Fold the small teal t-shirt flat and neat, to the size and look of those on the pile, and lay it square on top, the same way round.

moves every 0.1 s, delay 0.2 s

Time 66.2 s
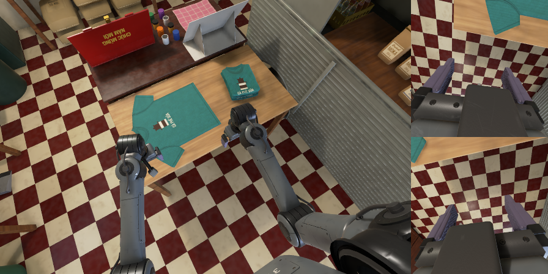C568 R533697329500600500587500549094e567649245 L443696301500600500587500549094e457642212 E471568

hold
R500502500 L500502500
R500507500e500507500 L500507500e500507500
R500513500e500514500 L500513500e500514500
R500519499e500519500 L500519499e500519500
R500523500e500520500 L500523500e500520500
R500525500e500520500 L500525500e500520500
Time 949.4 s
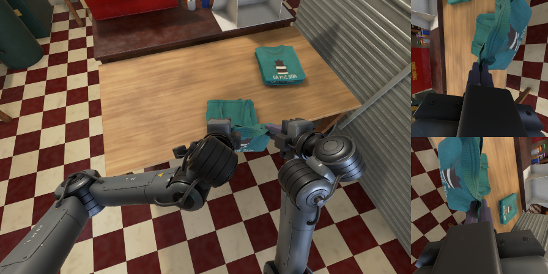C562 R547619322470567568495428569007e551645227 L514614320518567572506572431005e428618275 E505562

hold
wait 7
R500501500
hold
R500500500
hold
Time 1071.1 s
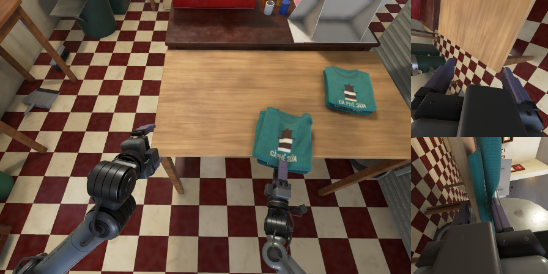C562 R571669313523500597500400500044e593643188 L463628314512569572512571430093e401640228 E505562

R499501496
R499501496
R499500496
R499500497
R499501497
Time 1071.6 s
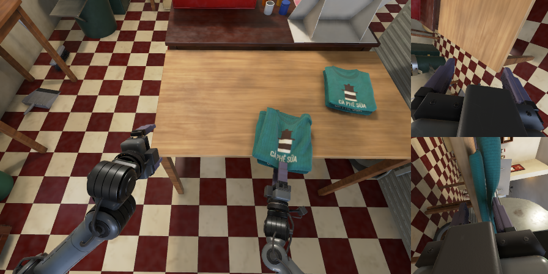C562 R571670312523500597500400500047e593643187 L463628314512569572512571430093e401640228 E505562

R500500497
R500500497
R500500497
R499500498
hold
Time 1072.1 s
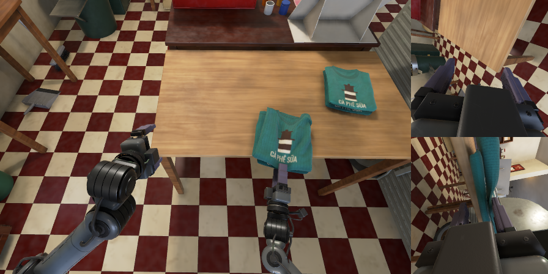C562 R570670310523500597500400500047e594642186 L463628314512569572512571430093e401640228 E505562

R500500499
hold
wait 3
R499501499
R499501498
R499500497
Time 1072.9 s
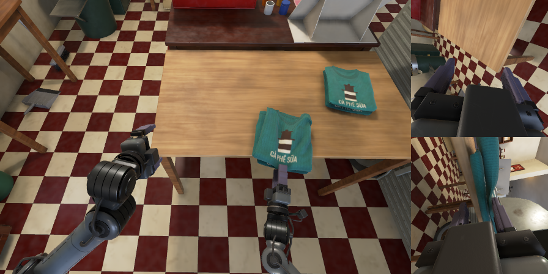C562 R570670310523500597500400500047e594642185 L463628314512569572512571430093e401640228 E505562

R499500496
R499501496
R499501496
R499500495
R499500495
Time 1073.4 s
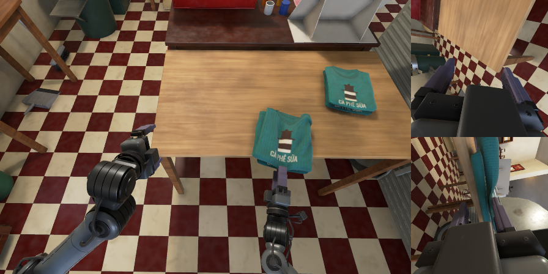C562 R570670308523500597500400500047e594642184 L463628314512569572512571430093e401640228 E505562

R499501495
R499501495
R499501494
R499501494
R499501494
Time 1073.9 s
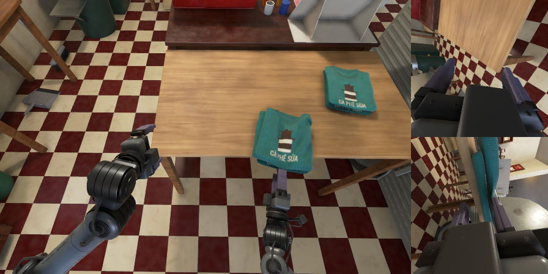C562 R569670305523500597500400500047e594642182 L463628314512569572512571430093e401640228 E505562

R499501494
R499501496
R499502498
R499503499
R500504500
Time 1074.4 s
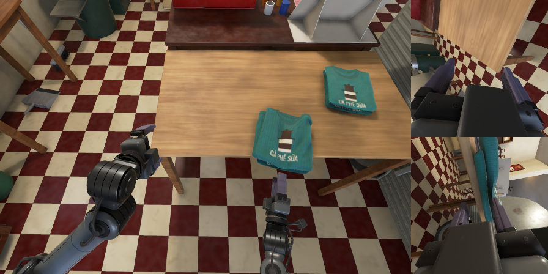C562 R568671302523500597500400500047e593641180 L463628314512569572512571430093e401640228 E505562

R500505500
R500505501
R500504501
R500503501
R500502501
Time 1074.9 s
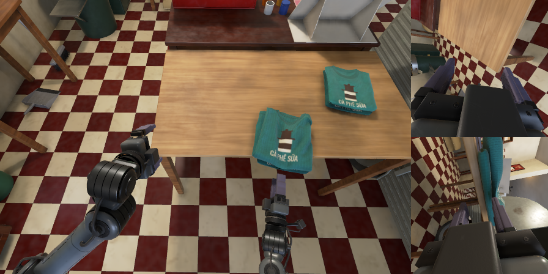C562 R568673302523500597500400500047e592642181 L463628314512569572512571430093e401640228 E505562

hold
hold
hold
R500499500499500500503
R499498499498500501500e505498501
R499497499498500501508
